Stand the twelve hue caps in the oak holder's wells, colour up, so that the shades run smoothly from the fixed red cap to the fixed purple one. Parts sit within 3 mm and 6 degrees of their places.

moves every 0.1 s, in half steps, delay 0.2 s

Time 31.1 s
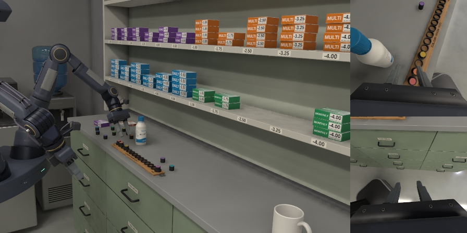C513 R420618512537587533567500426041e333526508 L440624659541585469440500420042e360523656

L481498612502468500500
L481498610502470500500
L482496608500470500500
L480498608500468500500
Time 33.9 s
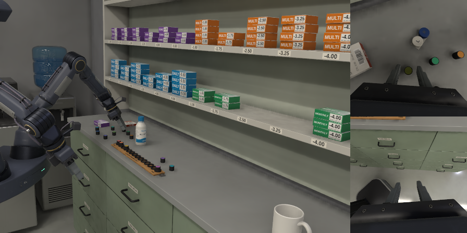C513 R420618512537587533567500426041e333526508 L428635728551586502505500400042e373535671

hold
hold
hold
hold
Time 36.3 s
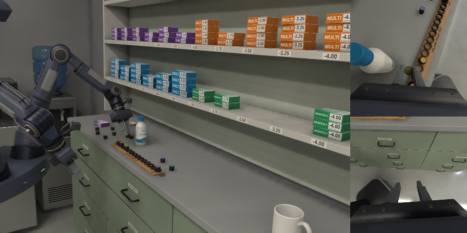C513 R420618512537587533567500426041e333526508 L445622651540586467436500423021e362524652

L514512430500520500500
L507518454498514500500
L503520475498510498500
L500512492
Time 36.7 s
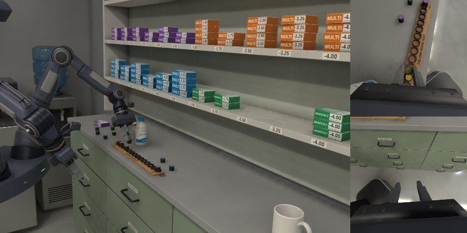C513 R420618512537587533567500426041e333526508 L448624633533586462424500435021e367525645

hold
hold
hold
hold
hold
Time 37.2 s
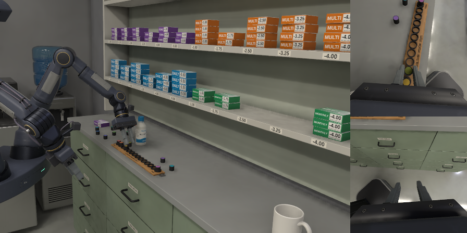C513 R420618512537587533567500426041e333526508 L449627631533586460422500437021e369527645

L498500502
hold
hold
L498498502
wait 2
L496512501
L494524499
L496528501
L498522500500500500521
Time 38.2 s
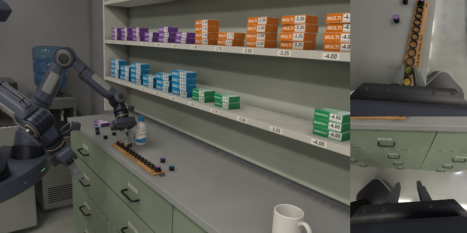C513 R420618512537587533567500426041e333526508 L448628632533586460422500437021e370527645

L498516500
L496510501
hold
L498502502
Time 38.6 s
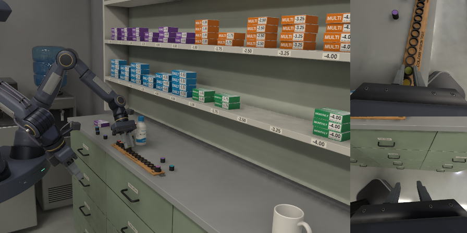C513 R420618511537587533567500426041e333526508 L448632631533586460422500437020e372529645

hold
hold
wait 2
L495476507500498500500
L490456521500494500500
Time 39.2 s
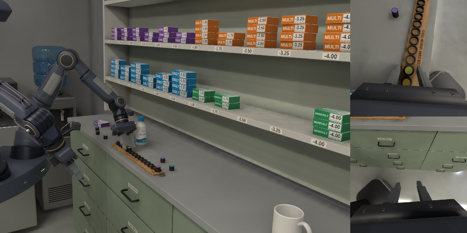C513 R420618512537587533567500426041e333526508 L448633632533586460422500437042e373529645

L476452550500486500500e457476509
L464466581500478502500
L458480601500472502500
L457492603500472502500
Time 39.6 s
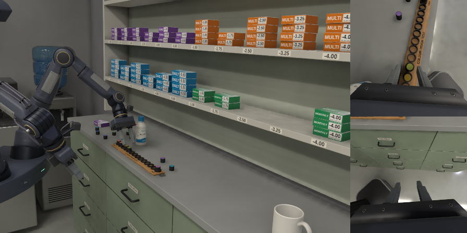C513 R420618512537587533567500426041e333526508 L446627636534586462425500433042e367526647

L455498606502472502500
L455500606502470502500
L457500603500472502500
L455500606500472502500
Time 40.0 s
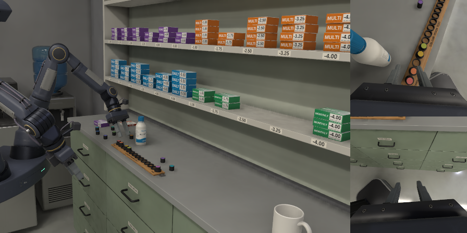C513 R420618512537587533567500426041e333526508 L438624657540586470440500420042e358522654

L453500606502472502500
L453500604502470502500
L455498606500470500500
L457500603500472500500
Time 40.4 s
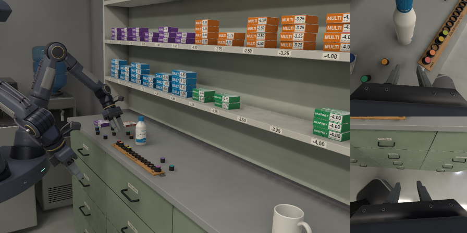C513 R420618512537587533567500426041e333526508 L429625679545587479458500409042e353522660

L460506590502476502500
L468512572502480502500
L479518547502486500500
L487520525500490500500
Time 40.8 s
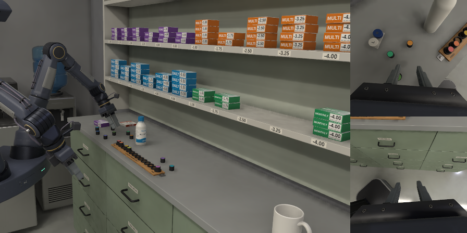C513 R420618512537587533567500426041e333526508 L420625700548587488476500403042e351522665

L494514509
hold
hold
hold
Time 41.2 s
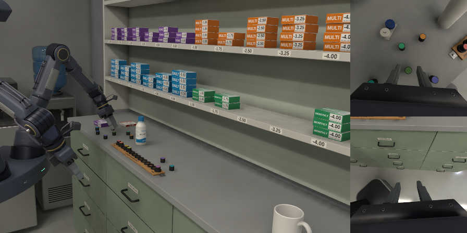C513 R420618512537587533567500426041e333526508 L417629706548587492484500401042e354524666

hold
hold
L498500498
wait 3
L498510500
L498520500
L498526498
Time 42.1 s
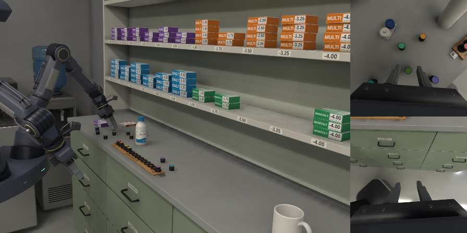C513 R420618512537587533567500426041e333526508 L418629706548587492484500401042e354524666

L498524498500498500468
L498518500
L498510500
L498504500
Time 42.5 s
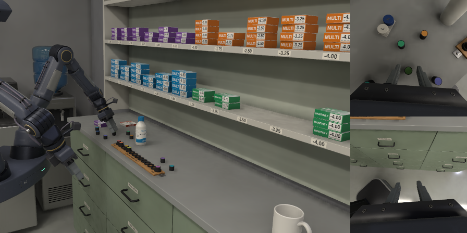C513 R420618512537587533567500426041e333526508 L418634706548587492484500401042e358525667

hold
hold
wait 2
L499478496500502500500
L503454487500506500500
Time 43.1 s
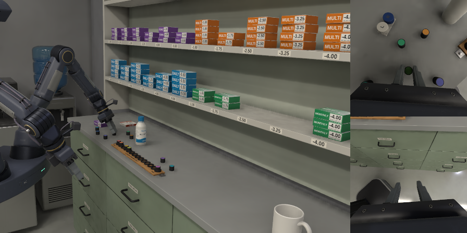C513 R420618512537587533567500426041e333526508 L418635706548587492485500401020e359526668

L514438462500512500500
L525440435500518500500e454478475
L535460415500520500500
L543482403500520500500
